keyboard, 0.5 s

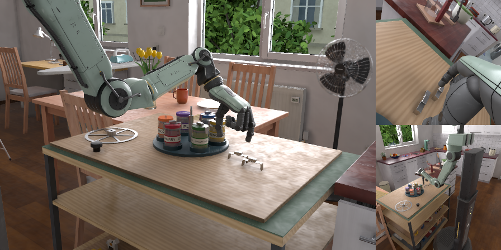R 153 356 1147, -1 100 0, 88 1 -47, 51, tips 20 8 149, 20 104 150, 8 52 89, -13 48 79. Base. Camera 457, 0 27 96, 100 -1 0

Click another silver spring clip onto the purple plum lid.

> d14 f17 s1 e3 x1
